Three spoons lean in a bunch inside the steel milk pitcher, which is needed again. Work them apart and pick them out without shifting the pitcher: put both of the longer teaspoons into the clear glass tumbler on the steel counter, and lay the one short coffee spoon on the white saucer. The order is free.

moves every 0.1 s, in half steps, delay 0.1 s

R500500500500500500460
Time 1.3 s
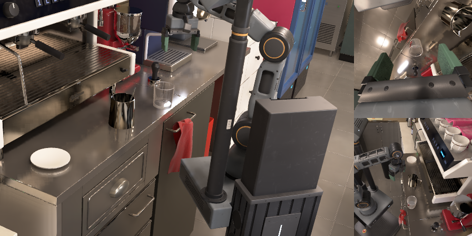C527 R516637651500600500406500467094e591614623

R491508499499498503460
R479520495498494505460
R460538491497490510500
R439556486495486515500
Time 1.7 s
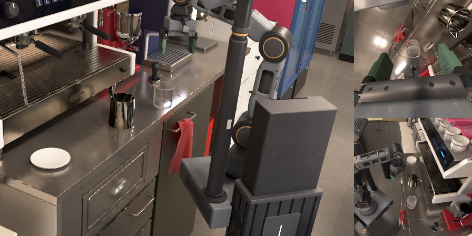C527 R513640651498600498407497464090e591614623

R424570483494482517460
R414578481492480520460
R414578481493480522461
R423570482494482519500
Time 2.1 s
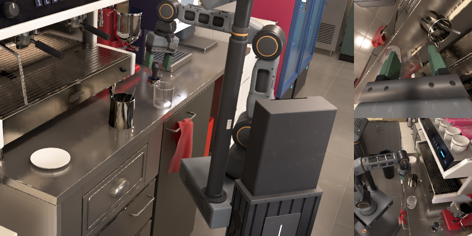C527 R494657647483598492415482451049e584614626

R439556486495486515500
R458538490496490512500
R476520494
R493508498499498503500
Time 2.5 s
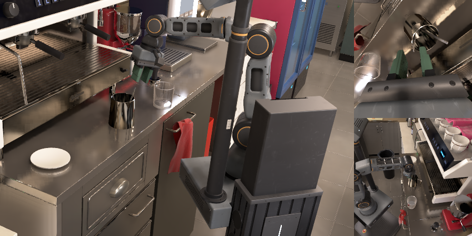C527 R485666644477596488420474445028e579614627

R498500501
hold
hold
R500500500
R500504500
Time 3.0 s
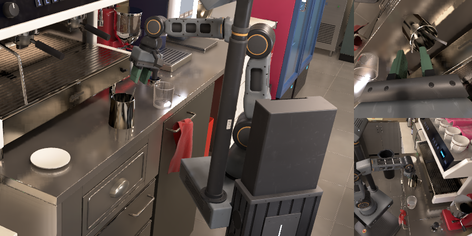C527 R484667644476596487421473445028e578614627

R497516499
R493528498500500500497
R489538500
R489542500
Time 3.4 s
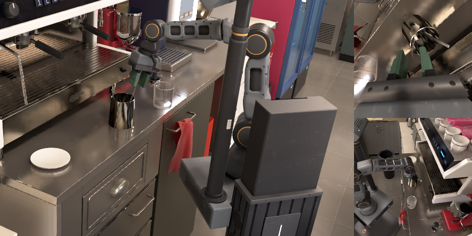C527 R483672644476596487421473445028e576615628

R491538499
R493528498
R497514499
hold
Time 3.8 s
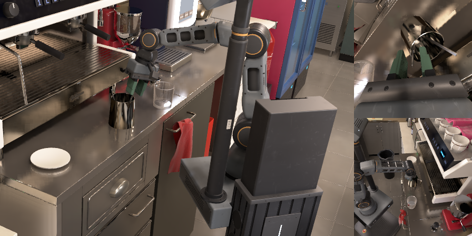C527 R481678644476596487421473445025e574615628

R500500500
R500500500500500500475
hold
hold
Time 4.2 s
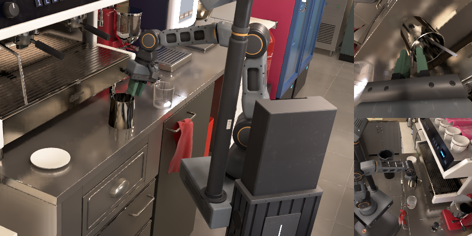C527 R481678644476596487421473445012e574615628

hold
hold
hold
R503484501501500502500
R507466502501500504500
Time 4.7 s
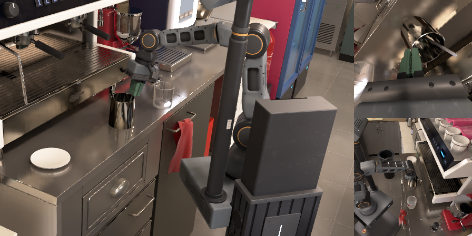C527 R481678644476596487421473445002e574615628

R514444503500500506500
R517430505501500508500
R518422504503500508500
R521420505503500508500
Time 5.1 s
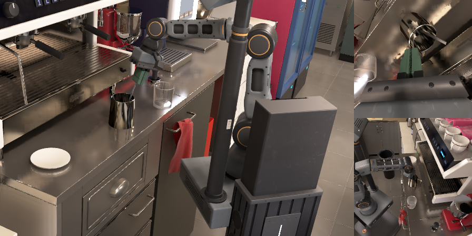C527 R484663645470595489422469445002e581614626

R527428516504500505500
R536440529507500502500
R552466553511502496500
R566490576516506490500
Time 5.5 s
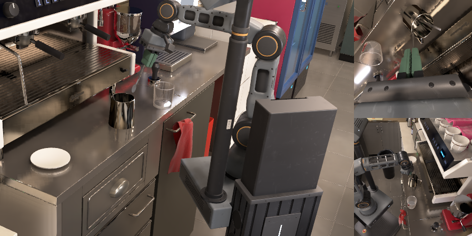C527 R493650651469595494423471444002e587614624

R573508588518506485500
R574514592520506484500
R567512584519506487500
R558510570515504488500
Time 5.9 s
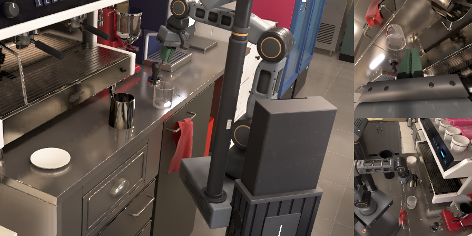C527 R509652670479597507418486444002e591614621

R543510552511504490500
R528508535508502493500
R513504517
R505500507
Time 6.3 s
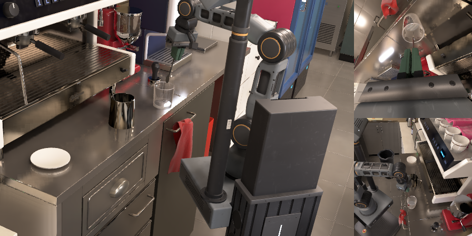C527 R515653678484598513417494445002e591615620

R501500502
hold
R499504498
R500518500
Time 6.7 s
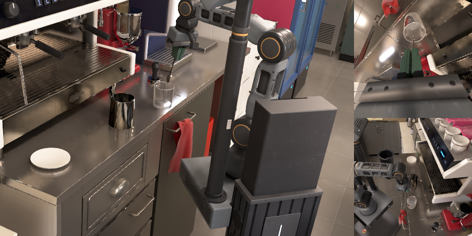C527 R515654678484598513417494445002e591615620

R498534501
R498556501
R498570501
R500566500
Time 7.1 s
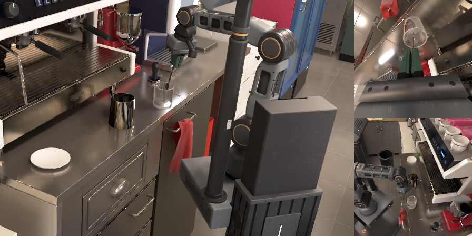C527 R515665678484598513417494445002e591615620

R500554500
R500540500
R500530500500500500524
R501516502
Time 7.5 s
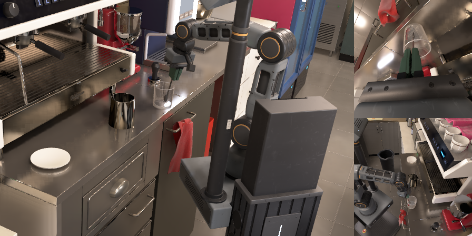C527 R515674678484598513417494445002e591615621

R500506500
R500500500
hold
hold
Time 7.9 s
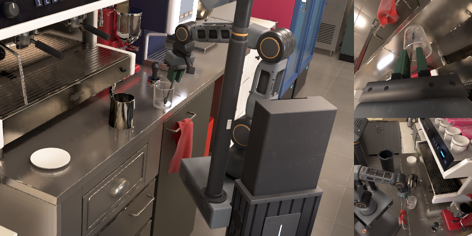C527 R515676678484598513417494445025e591614621

hold
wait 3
R503482497
R504464492
R495450481501500497500
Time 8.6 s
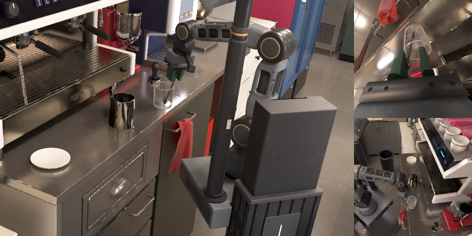C527 R515672677484598513417494445026e592615620

R477446466504500494500
R448468447505500490500
R422494433506500487500
R409506427508500486500
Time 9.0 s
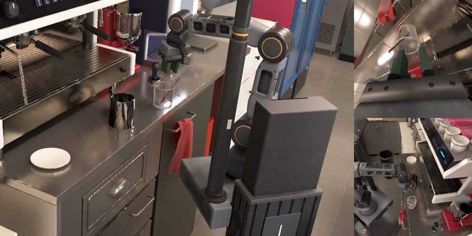C527 R505665667491598517417502445026e588614624

R409508427508500486500
R413508426508498486500
R410510424506498487500
R408508425506500487500
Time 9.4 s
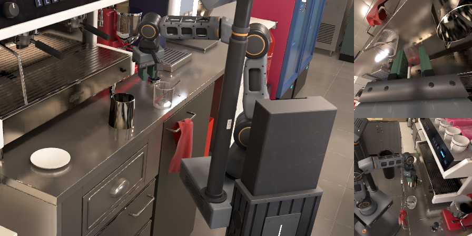C527 R488666653500597523418513445026e575615627

R412508428508500488500
R420508434507498489500
R430506443505498490500
R449504459504500492500
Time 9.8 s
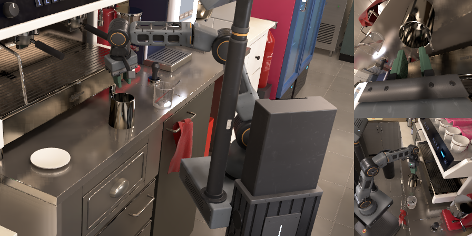C527 R468667636510595528420525445026e548623624

R467504474502500495500
R484502487
hold
hold
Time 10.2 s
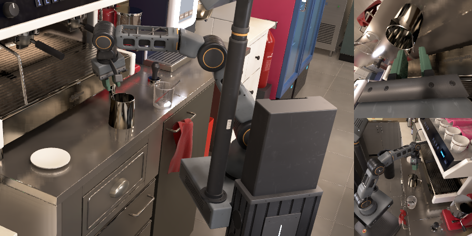C527 R463668632512595530421527446026e542627622

hold
hold
R502512506
R503526509
R504534511
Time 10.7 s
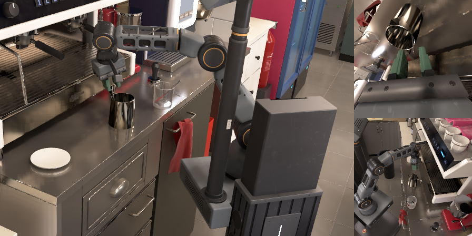C527 R463669633512595529421527445026e542627623

R504538511500500500497
R506534511500500500497
R505526509
R504514505
